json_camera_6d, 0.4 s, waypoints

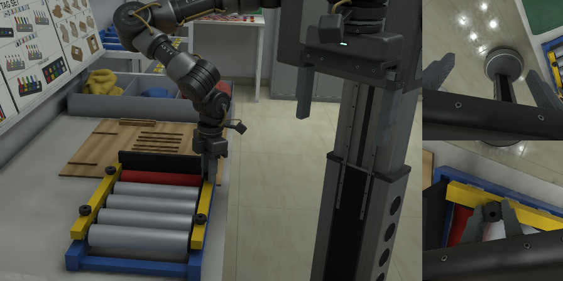R -6 95 1285, -3 92 39, 48 36 -80, 27. L 171 -25 631, -3 92 39, -68 -31 66, 110. Base. Camera 691, 3 -92 -39
{"right": {"position": [-0.006, 0.095, 1.285], "rotation": [0.879, -0.158, 0.449, 0.475, 0.357, -0.804], "gripper": 0.027}, "left": {"position": [0.171, -0.025, 0.631], "rotation": [-0.730, 0.246, -0.637, -0.682, -0.307, 0.663], "gripper": 0.110}, "base": [0.000, 0.000, 0.000]}

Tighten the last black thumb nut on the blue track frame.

{"right": {"position": [-0.006, 0.095, 1.285], "rotation": [0.930, 0.173, -0.323, -0.365, 0.352, -0.862], "gripper": 0.000}, "left": {"position": [0.171, -0.025, 0.631], "rotation": [-0.730, 0.246, -0.637, -0.682, -0.307, 0.663], "gripper": 0.110}, "base": [0.000, 0.000, 0.000]}
